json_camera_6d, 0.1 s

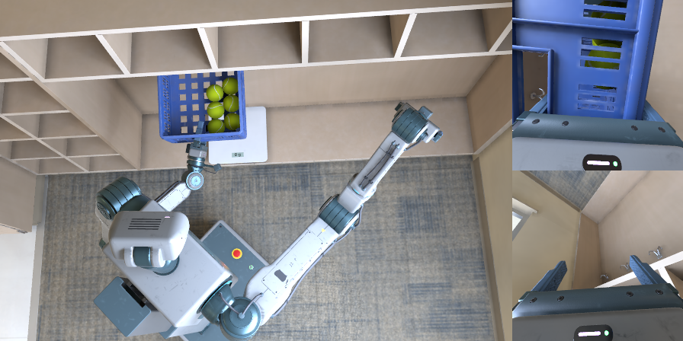R 464 -140 1482, 42 -14 90, -72 -65 24, 110. L -198 -168 1996, 20 -98 0, 8 2 100, 110. Camera 2698, -8 -26 -96
{"right": {"position": [0.464, -0.140, 1.482], "rotation": [-0.550, 0.745, 0.376, -0.721, -0.651, 0.235], "gripper": 0.110}, "left": {"position": [-0.198, -0.168, 1.996], "rotation": [0.976, 0.201, -0.082, 0.080, 0.018, 0.997], "gripper": 0.110}}

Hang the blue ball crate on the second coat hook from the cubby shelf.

{"right": {"position": [0.464, -0.139, 1.481], "rotation": [-0.550, 0.745, 0.377, -0.722, -0.651, 0.235], "gripper": 0.110}, "left": {"position": [-0.198, -0.171, 2.005], "rotation": [0.978, 0.195, -0.075, 0.080, -0.021, 0.997], "gripper": 0.100}}
